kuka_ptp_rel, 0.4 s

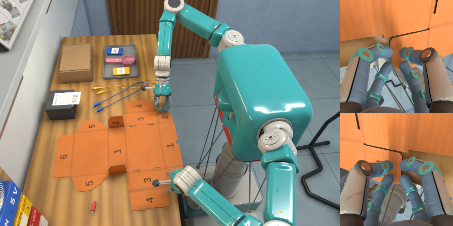R joints 97 65 -100 127 -84 38 29, 373 -120 17, 4 47 -88, -67 -64 -37, 18, tips 0 -15 123, 16 0 124, 0 16 123, -14 0 123. L joints 58 87 -62 130 -78 55 7, 359 247 17, 5 -47 -88, 70 -61 36, 18, tips 0 15 123, 17 0 123, 0 -17 124, -14 0 123. Torso joints 375. Base. Camera 474 725 958, -11 -65 -75, -99 12 3

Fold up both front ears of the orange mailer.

R: PTP_REL {A1 -12.55, A2 6.65, A3 6.85, A4 -0.79, A5 14.05, A6 -9.21, A7 -22.63}
R: SET_middle({middle_x 0.0, middle_y -1.2, middle_z -0.3})
L: PTP_REL {A1 -11.06, A2 3.80, A3 4.77, A4 -4.31, A5 20.44, A6 -9.63, A7 -24.06}
L: GRIP(3.5)
L: SET_index({index_x -1.6, index_y 0.0, index_z 0.5})
L: SET_middle({middle_x 0.0, middle_y 2.1, middle_z -0.6})
